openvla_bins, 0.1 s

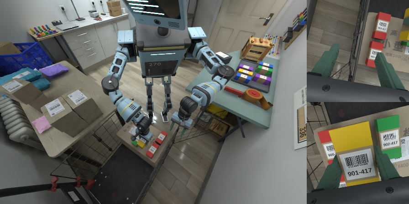R -70 282 793, -7 72 69, -83 -43 36, 51. L 145 188 681, -21 84 50, -82 -43 37, 61. Base. Camera 1490, -2 -64 -77

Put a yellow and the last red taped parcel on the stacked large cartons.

128 138 140 128 128 128 109 128 128 128 128 128 128 141 128 128 128
